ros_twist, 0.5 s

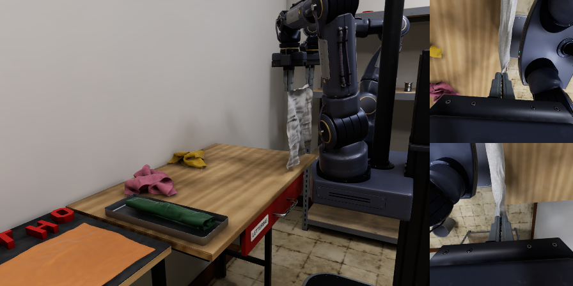R 280 -227 1135, 0 0 -100, 100 2 0, 2. L 276 51 1134, 0 0 -100, -100 -1 0, 2. Base. Camera -107 1166 1219, 52 -82 -24, -85 -53 -3

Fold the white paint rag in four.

right_twist: {linear: {x: -0.076, y: 0.000, z: -0.070}, angular: {x: 0.00, y: 0.00, z: 0.00}}
right_gripper: {position: 0.003}
left_twist: {linear: {x: -0.075, y: 0.001, z: -0.069}, angular: {x: 0.00, y: -0.01, z: 0.00}}
left_gripper: {position: 0.003}
cmd_vel: {linear: {x: 0.000, y: 0.000}, angular: {z: 0.000}}
